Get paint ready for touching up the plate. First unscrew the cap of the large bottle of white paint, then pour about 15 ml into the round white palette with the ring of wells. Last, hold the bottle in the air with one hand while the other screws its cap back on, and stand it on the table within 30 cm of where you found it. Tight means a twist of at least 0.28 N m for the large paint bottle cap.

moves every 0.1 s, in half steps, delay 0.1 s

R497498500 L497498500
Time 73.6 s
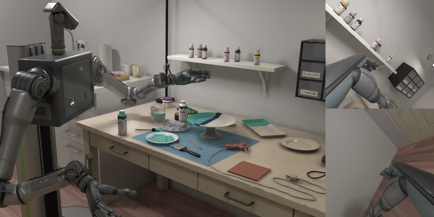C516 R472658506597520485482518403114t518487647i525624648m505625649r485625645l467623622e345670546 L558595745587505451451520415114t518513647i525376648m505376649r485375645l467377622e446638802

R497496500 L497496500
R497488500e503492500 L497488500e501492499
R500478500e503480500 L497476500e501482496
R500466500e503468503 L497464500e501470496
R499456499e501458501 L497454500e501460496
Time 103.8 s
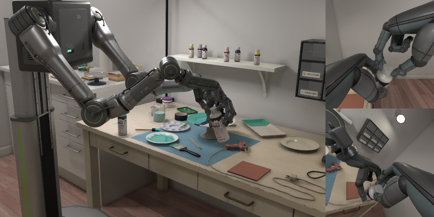C516 R551597586534594503587467536020t518537647i528574649m508575649r488551567l474550561e438596574 L557612587491573433415529543041t518476648i527418649m508417649r488449566l474450560e470590682

R496496499467402496500
R496496499467400496500
R494496500466400498500
R496496501465398496500
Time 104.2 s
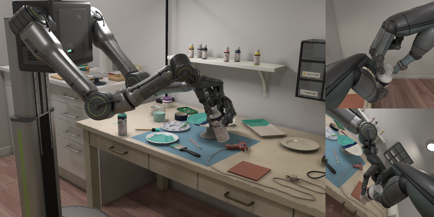C516 R551597586534594503549479585020t518537647i528574649m508575649r488551567l474550561e446585564 L557612587491573433415529543041t518476648i527418649m508417649r488449566l474450560e470590682

R497496500463398498500
R497494500463398498500
R497494500466402498500
R496494501469412498500
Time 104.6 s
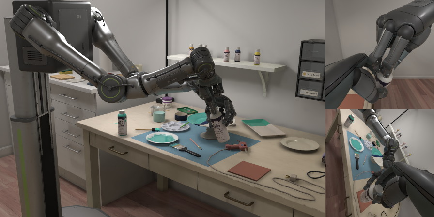C516 R551597585535594504489500599020t518537647i528574649m508575648r488551567l474550561e460567565 L558612587491574433415529543041t518476648i527418649m508417649r488449566l474450560e470590682

R494494503476432499500 L497498503
R494494503486460500500 L500504503
L504516504
L510530504
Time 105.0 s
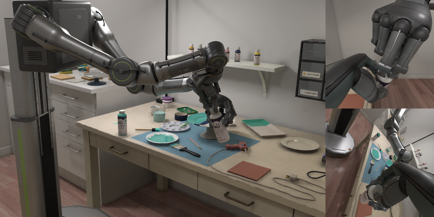C516 R551597585534594505459510591020t518536647i528574649m508575649r488551567l474550561e466557569 L558613587491573433415529543041t518476648i527418649m508417649r488449566l474450560e470590682

L513540504
L513538504
R497498503 L507530504
L501514504
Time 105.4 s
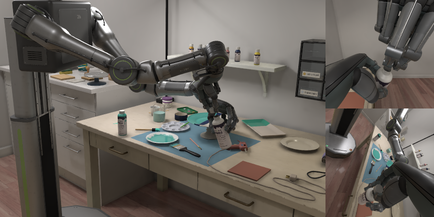C516 R551597585534594505459510591020t518536647i528574649m508575649r488551567l474550561e466557569 L561620587491573433415529543040t518476648i527418649m508417649r488449566l474450560e473588682

hold
hold
hold
hold
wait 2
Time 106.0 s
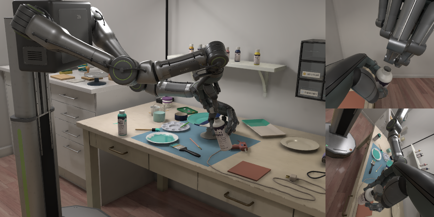C516 R551597585534594505459510591020t518536647i528574649m508575649r488551567l474550561e466557569 L561621587491573433415529543040t518476648i527418649m508417649r488449566l474450560e473588682

L494494503
hold
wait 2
L496496516i498521494
L494496533501500499500
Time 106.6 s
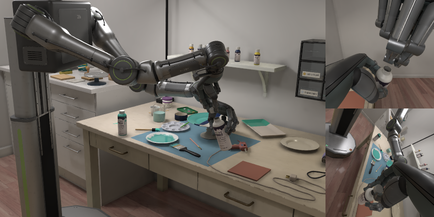C516 R551597585534594505459510591020t518536647i528574649m508575649r488551567l474550561e466557569 L561621588491573433415529543040t518476648i527418649m508417649r488449566l474450560e472588683

L493494565501498499500
L488492594503496497500
L482488622504494496500
L476484638504492496500
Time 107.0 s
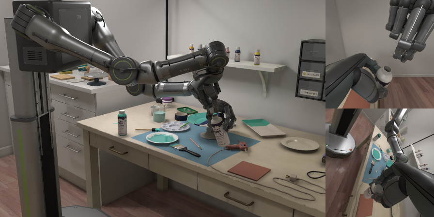C516 R551597585533594505459510591020t518536647i528574649m508575649r488551567l474550561e466557569 L559620602494575434414530541040t518476648i527418649m508417649r488449566l474450560e467597691

L473482649506488494500
L469480650506486494500
L467480649506484494500
L466478648506482494500
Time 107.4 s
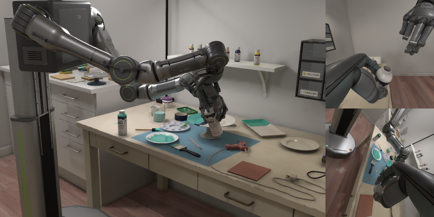C516 R551597585533594505459510591020t518536647i528574649m508575649r488551567l474550561e466557569 L555618629503577436412532535040t518476648i527418649m508417649r488449566l474450560e457608707

L464476646507480493500
L463474648507480493500
L462474646507480493500
L462474646507480493500
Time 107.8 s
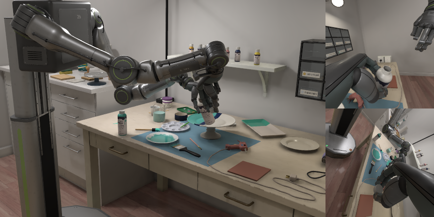C516 R551597585533594505459510591020t518536647i528574649m508575649r488551567l474550561e467557569 L549614655514579441410535525040t518476648i527418649m508417649r488449566l474450560e447615725

L463474645507478493500
L463474645508478491500
L463474645508478491500
L463474645508478491500
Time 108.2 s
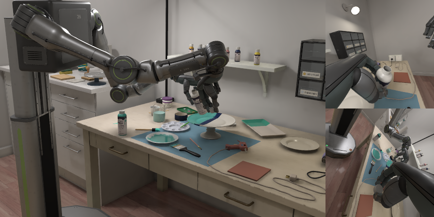C516 R551597585533594504459510591020t518536647i528574649m508575649r488551567l474550561e467556569 L544610681526581447409538514040t518476648i527418649m508417649r488449566l474450560e438616747

L462472644507478493500
L462474644507476493500
L462474644508476491500
L463476645508478491500
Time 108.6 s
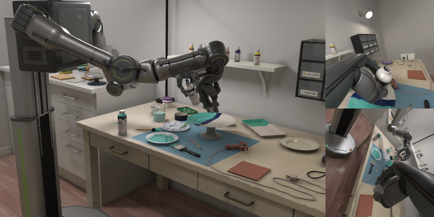C516 R551597586533594504459510591020t518536647i528574649m508575649r488551567l474550561e467556569 L538605707536581455409542503040t518476648i527418649m508417649r488449566l474450560e428610773

L463478645510478490500
L463486645510478490500t504455484i498524493m499524491
L463500642513476487500
L464516641515476487500
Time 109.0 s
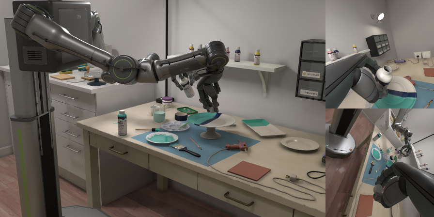C516 R551597586533594504459510591020t518536647i528574649m508575649r488551567l474550561e467556569 L532603733547581465412547493040t519476648i528419649m508417649r488449566l474450560e415594799

L467540632520478486500
L470566621522482483500
L476598599527484481500
L482620574528488480500t504453484i497524493m499524491
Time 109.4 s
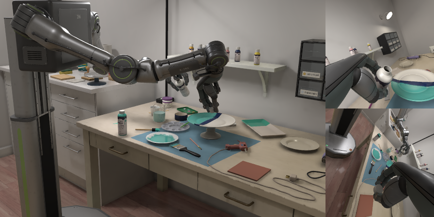C516 R551597586533594504459510591020t518536647i528574649m508575649r488551567l474550561e467556569 L528614756558579481418557490040t519476648i528419649m508417649r488449566l474450560e400588806

L487624546528492483500
L492620523525496485500
L496606510522498488500
L496590504518498490500t504452483i497524492m498525490
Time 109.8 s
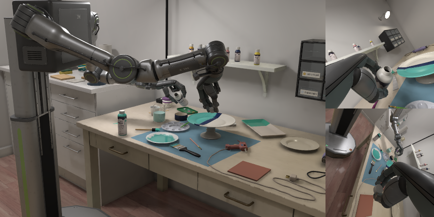C516 R551597585534594504459510591020t518536647i528574649m508575649r488551567l474550561e467556569 L527635763566575495425566496040t518477648i529420649m508418650r488449566l474450560e391601792

L496576501515498493500
L497558500513500493500
L497544500510500496500
L497526500
